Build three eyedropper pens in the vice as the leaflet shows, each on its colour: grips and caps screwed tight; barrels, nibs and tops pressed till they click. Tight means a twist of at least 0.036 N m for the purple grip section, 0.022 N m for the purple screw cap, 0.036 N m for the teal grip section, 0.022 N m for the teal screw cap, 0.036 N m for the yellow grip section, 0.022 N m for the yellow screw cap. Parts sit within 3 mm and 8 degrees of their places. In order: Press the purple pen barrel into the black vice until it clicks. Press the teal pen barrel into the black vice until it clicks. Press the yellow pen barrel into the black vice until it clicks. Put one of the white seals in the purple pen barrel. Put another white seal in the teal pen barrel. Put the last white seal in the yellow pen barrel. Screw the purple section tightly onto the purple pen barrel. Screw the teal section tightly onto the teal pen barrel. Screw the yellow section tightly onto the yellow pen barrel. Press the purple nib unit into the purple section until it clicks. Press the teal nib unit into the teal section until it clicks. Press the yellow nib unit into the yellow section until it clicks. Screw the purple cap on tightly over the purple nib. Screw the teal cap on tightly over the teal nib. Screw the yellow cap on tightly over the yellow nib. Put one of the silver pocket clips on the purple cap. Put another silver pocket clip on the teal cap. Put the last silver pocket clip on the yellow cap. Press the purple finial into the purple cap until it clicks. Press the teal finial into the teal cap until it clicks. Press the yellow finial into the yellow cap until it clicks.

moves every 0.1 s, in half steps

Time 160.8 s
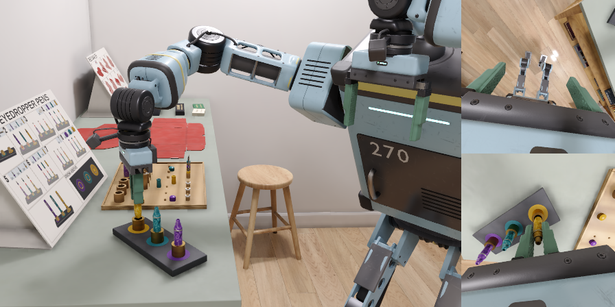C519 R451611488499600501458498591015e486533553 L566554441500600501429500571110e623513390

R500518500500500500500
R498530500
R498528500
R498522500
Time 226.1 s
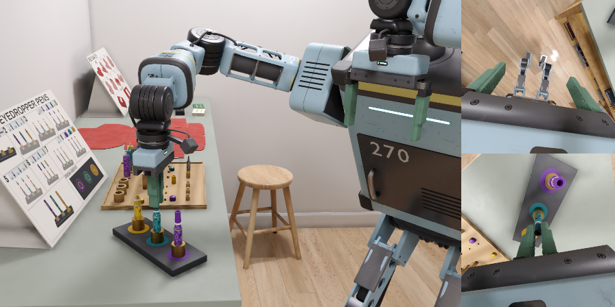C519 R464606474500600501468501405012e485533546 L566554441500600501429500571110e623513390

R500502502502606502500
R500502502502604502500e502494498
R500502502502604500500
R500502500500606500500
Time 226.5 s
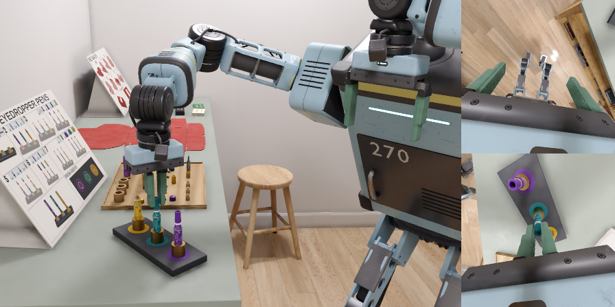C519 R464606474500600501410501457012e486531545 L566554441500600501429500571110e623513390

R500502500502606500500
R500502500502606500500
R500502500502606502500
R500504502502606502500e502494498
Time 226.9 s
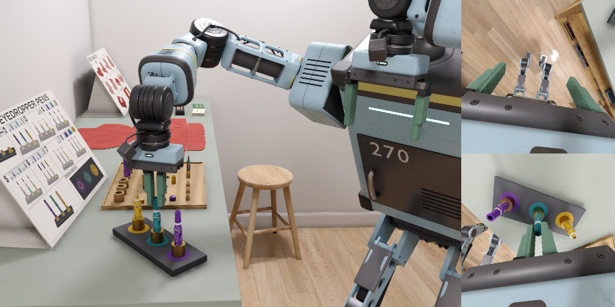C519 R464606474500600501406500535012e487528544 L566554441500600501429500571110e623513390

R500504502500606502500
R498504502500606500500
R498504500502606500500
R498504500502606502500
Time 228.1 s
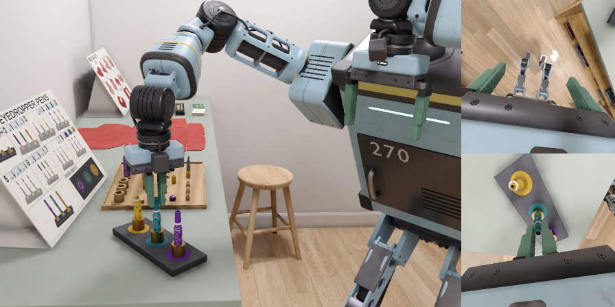C519 R464606474500600501593500537012e491517538 L566554441500600501429500571110e623513390

R498502500500560500500e491518511
R498502500500532500500
hold
hold
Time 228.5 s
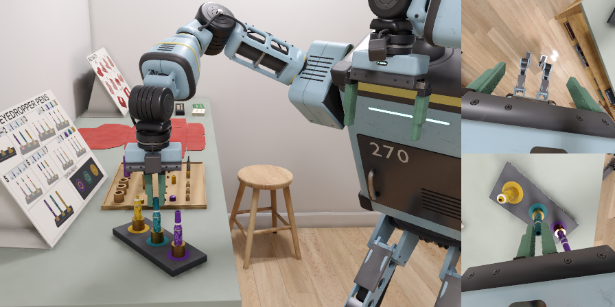C519 R464606474500600501600500510012e491519539 L566554441500600501429500571110e623513390

R500502500500478502510
R500502500500452502507
R500504500498424500500e488526518
R502502498498404500500e485534524
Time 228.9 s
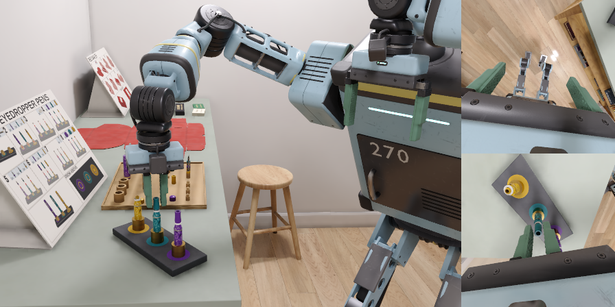C519 R464607474499600501591500542019e489522541 L566554441500600501429500571110e623513390

R500500498498396500500
R500498498498396500500
R502500500498396500500
R502500500500396498500
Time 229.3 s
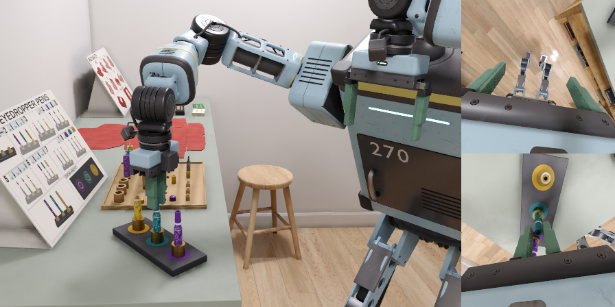C519 R464607474499600500534501594019e487526544 L566554441500600501429500571110e623513390

R500500500500396498500
R500500500498396498500
R500500500498394500500
R500500500500394500500e495520507
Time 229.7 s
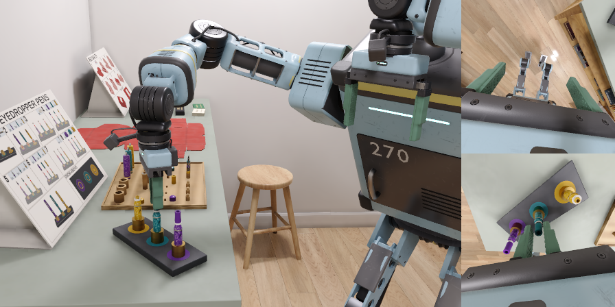C519 R464607474500600499457501590019e487529545 L566554441500600501429500571110e623513390

R500500500500394500500
R500500500500396498500
R500500500500396498500
R500500500500396498500
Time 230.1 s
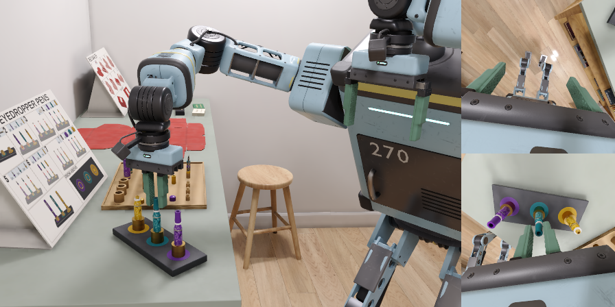C519 R464607474502600501405501532019e486533545 L566554441500600501429500571110e623513390

R500500500498396500500
R500500500498396500500
R500500500500396500500
R500500500500396498500
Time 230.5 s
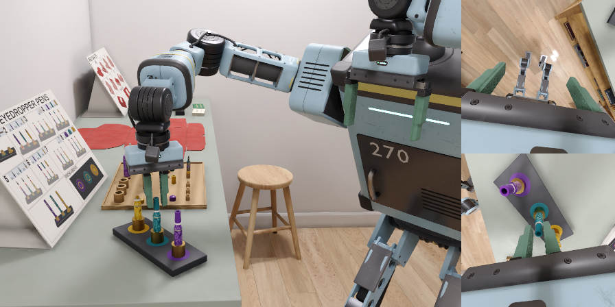C519 R464607474501600502411502455019e485534545 L566554441500600501429500571110e623513390

R500500500500396498500
R498500502500396500500e496514502
R500500500498394500500
R500502500498394498500
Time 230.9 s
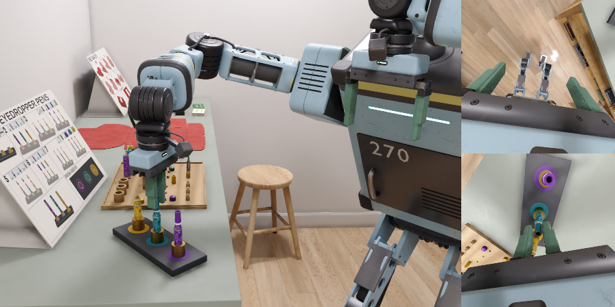C519 R464607474500600503469503405019e485536546 L566554441500600501429500571110e623513390

R500502500500394498500
R500500500500396500500
R500500500498396500500
R500500500498400498500
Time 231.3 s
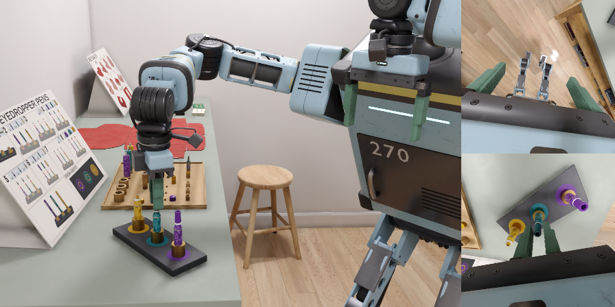C519 R464607474499600503547503412019e485537546 L566554441500600501429500571110e623513390

R500500500500418498500
R500500500500444500490
R500500498500490500500
R500500500500536500500
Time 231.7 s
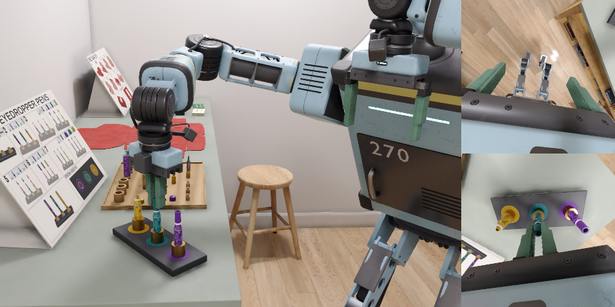C519 R464607474499600503577503436012e485537546 L566554441500600501429500571110e623513390

R500500500500574500500
R500500500500598502500
R500500500502606502497
R500500500502606500505e502496500
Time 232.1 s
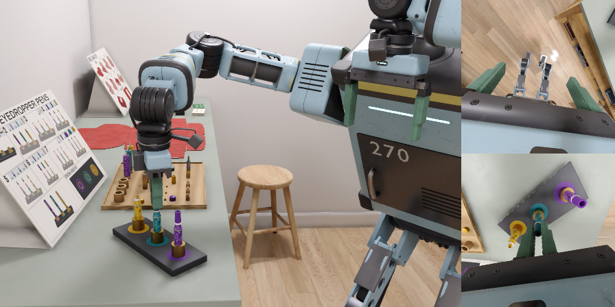C519 R464607474500600503521503402012e485535545 L566554441500600501429500571110e623513390

R500500500502606502500
R500500500502606502500
R500500500502608502500
R500500502502608500500e500498498
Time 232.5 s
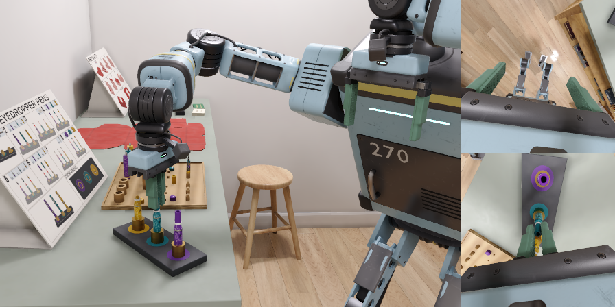C519 R464607474501600502444503418012e485534545 L566554441500600501429500571110e623513390

R500500502502606500500
R500500502502606500500
R502500500502606502500
R502500500502606500500
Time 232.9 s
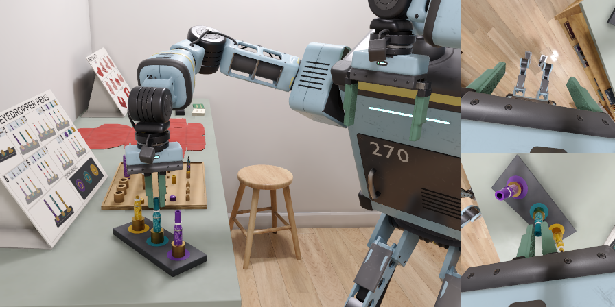C519 R464607474501600501401501484012e486532545 L566554441500600501429500571110e623513390

R502500500502608500500
R500500500502608500500e502494500
R500500500500606500500
R500500500500608500500
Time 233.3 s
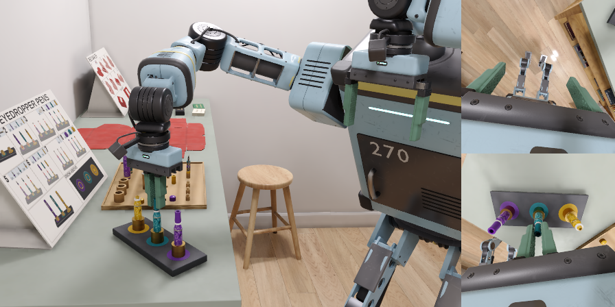C519 R464607474501600500420501561012e486530545 L566554441500600501429500571110e623513390

R500500500500608500500
R500500500500606500500
R500500500502606500500
R500500500502606502500
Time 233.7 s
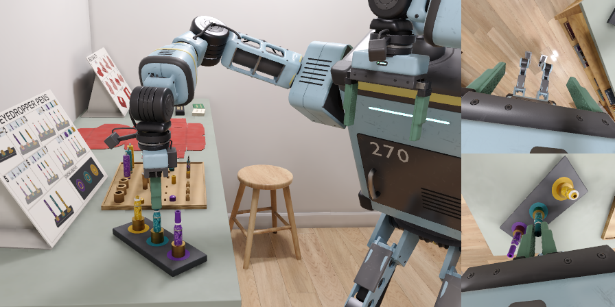C519 R464607474500600500489500599012e487526544 L566554441500600501429500571110e623513390

R500500500502608502500e505488495
R500500500500608502500
R500500500500606502500
R500500500500606500500
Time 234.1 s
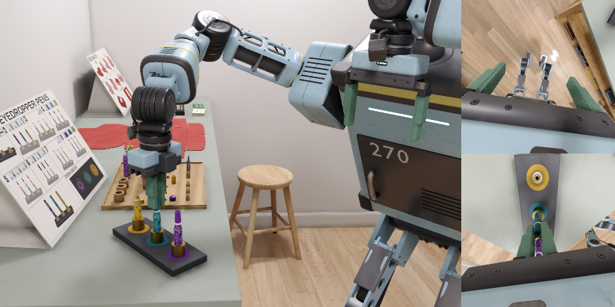C519 R464607474499600500565501576012e489523542 L566554441500600501429500571110e623513390

R500500500500608500500
R500500500502604502500
R500500500502584502500
R500500500500560500500
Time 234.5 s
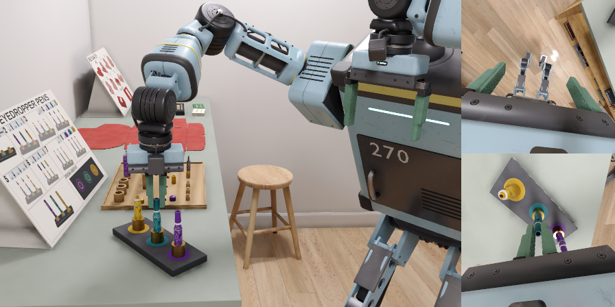C519 R464607474498600501599502512012e491519539 L566554441500600501429500571110e623513390

R500500502500532500500
R500500502500512500500
hold
R500500500
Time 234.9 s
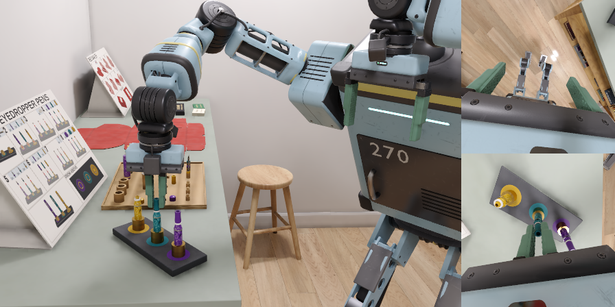C519 R464607474498600501600502497012e491518538 L566554441500600501429500571110e623513390

R500500500502494500510
R500500500502476500507
R500500500500454500500
R500500500500426498500e490520515
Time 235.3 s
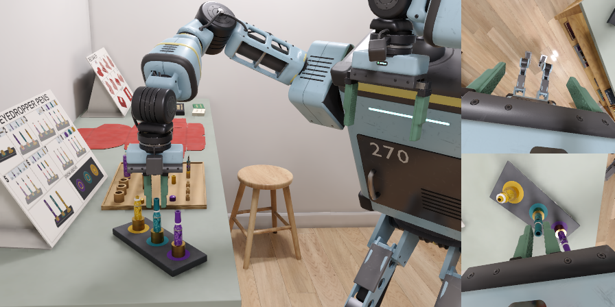C519 R464607474498600502599502515019e491519539 L566554441500600501429500571110e623513390

R500500500500402498500e483536522
R498500500500394500500
R500502500500392500500
R502500500502392500500
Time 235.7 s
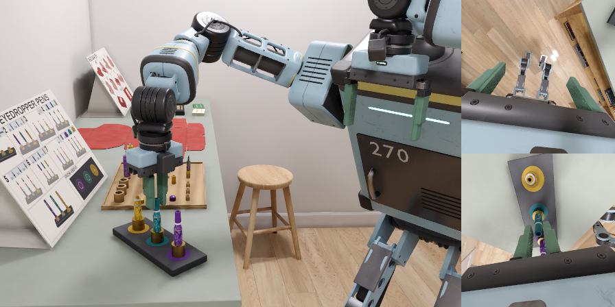C519 R464607474498600501560500580019e488525543 L566554441500600501429500571110e623513390

R500500500502394500500
R498500500500394498500
R500500500500392498500
R500500500500392500500e495516507
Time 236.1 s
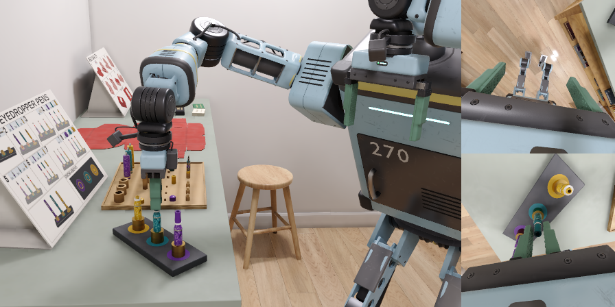C519 R464607474499600501483499599019e487528544 L566554441500600501429500571110e623513390

R500500498502392500500
R500500500502392498500
R500500500500394498500
R500500500500392500500
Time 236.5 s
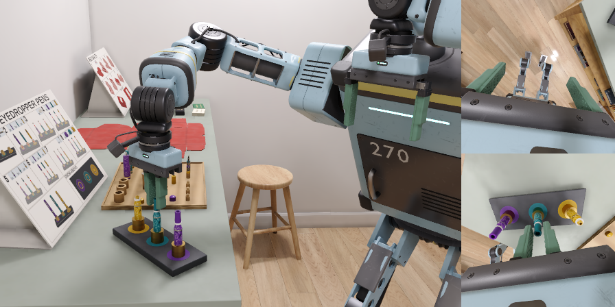C519 R464607474499600501417499555019e486531545 L566554441500600501429500571110e623513390

R502500500500392500500
R502500500500394500500e497514504
R500500500502394500500
R500500500502392500500
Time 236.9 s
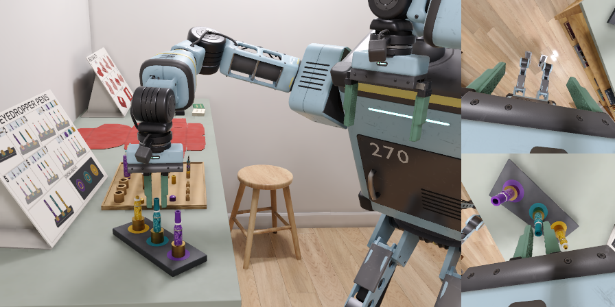C519 R464607474499600501403499477019e486533546 L566554441500600501429500571110e623514390

R500500500500392498500
R500500500500392498500
R500500500500394500500
R500500500500394500500e496514502
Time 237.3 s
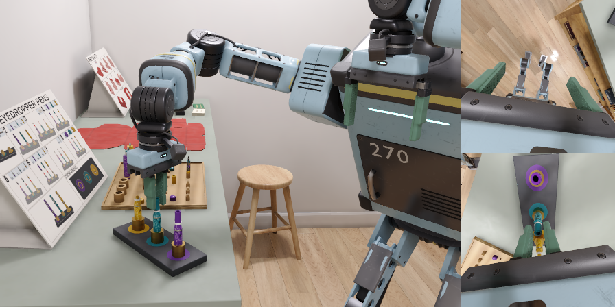C519 R464607474499600501450501414019e485534546 L566554441500600501429500571110e623513390

R500500500502392500500
R500500500502392500500
R500500500500392500500
R500500500500392498500
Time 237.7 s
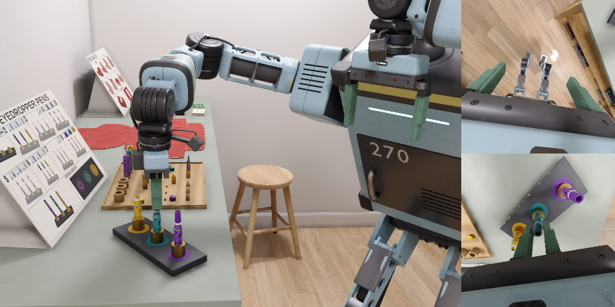C519 R464607474499600502529502404019e485536547 L566554441500600501429500571110e623513390

R500500500500398498500
R500500500500416500500
R500500500500442500490
R500500500500490500500e498508500
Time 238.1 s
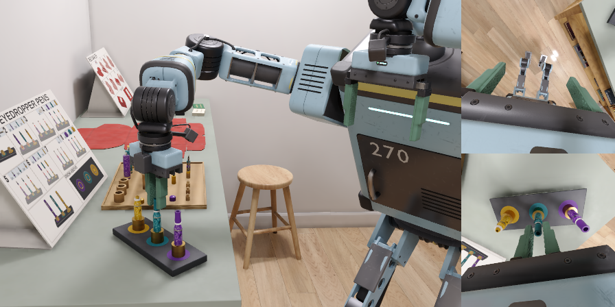C519 R464607474499600502580502439012e485537547 L566554441500600501429500571110e623513390

R500500500500536500500
R500500500500574500500
R500500500500596500497
R500500500500606502497
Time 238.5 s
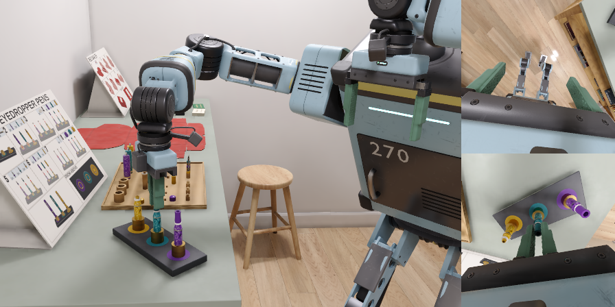C519 R464607474499600502543502410012e485537547 L566554441500600501429500571110e623513390

R500500500500606502497e502494500
R500500500498606500505
R500500500498608500500
R500500500500608500500e500498498
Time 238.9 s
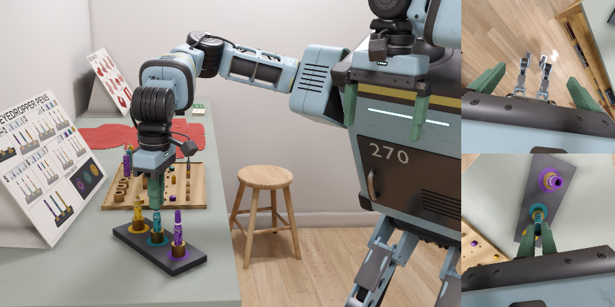C519 R464607474499600501464501407012e485535546 L566554441500600501429500571110e623513390

R500500500500606500500
R500500500500606502500
R500500500500608502500
R500500500500608500500
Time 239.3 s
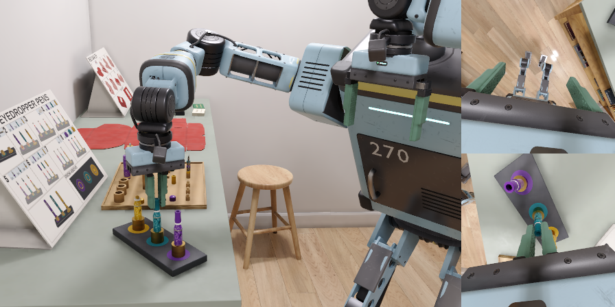C519 R464607474499600501407499463012e485533546 L566554441500600501429500571110e623513390

R500500500500606500500
R500502500500606500500e502494498
R500502500500606500500
R500502500500606502500
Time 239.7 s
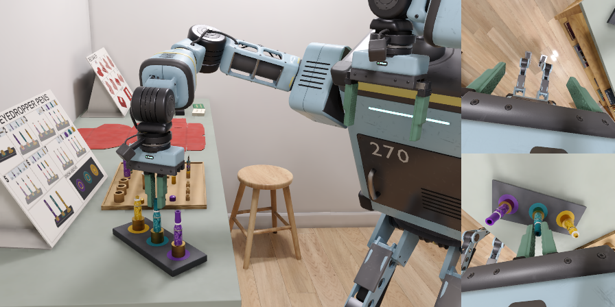C519 R464607474499600501409499541012e486531545 L566554441500600501429500571110e623513390

R500502500500608502500
R500502500498608500500e502494500
R500502500498606500500
R500502500500608500500
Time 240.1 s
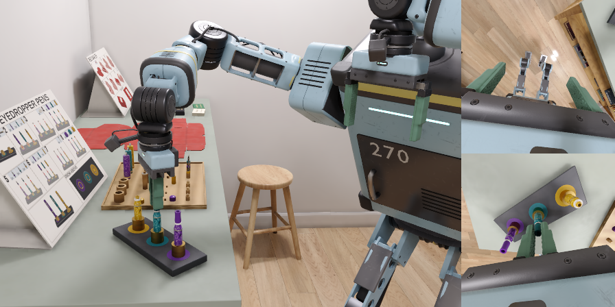C519 R464607474499600501467499595012e487529544 L566554441500600501429500571110e623513390

R500502500500608500500
R500502500500606502500
R500502500500606502500e503490496
R500502500500608502500
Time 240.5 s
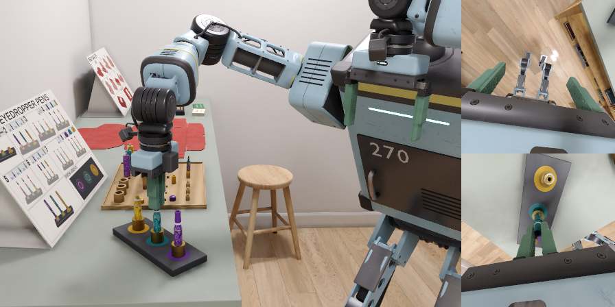C519 R464607474498600501546500589012e488526543 L566554441500600501429500571110e623513390

R500502500500608500500
R498502500500606500500
R498502500500602502500
R500502500500584502500
